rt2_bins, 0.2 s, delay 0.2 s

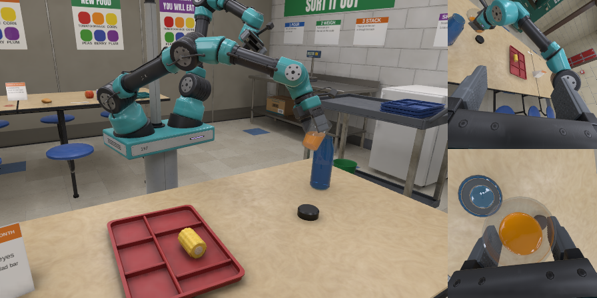R 817 134 228, 49 7 -87, 80 -42 43, 67. L 399 251 489, 79 -58 -22, -33 -69 64, 94. Camera 1398 -766 500, -72 62 -32, 65 76 2

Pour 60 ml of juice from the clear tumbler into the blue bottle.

0 129 134 130 109 125 137 99 128 128 128 128 128 128 0
